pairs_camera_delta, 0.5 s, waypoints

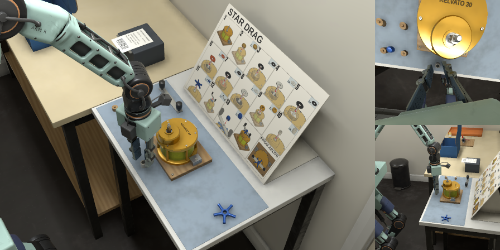R -119 82 1284, -1 64 77, 81 45 -37, 30. Base. Camera 1857, 1 -65 -76

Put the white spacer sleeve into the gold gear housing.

position x=+0 y=+9 z=+10 | base forward=+0 left=+0 turn_left=+0.0
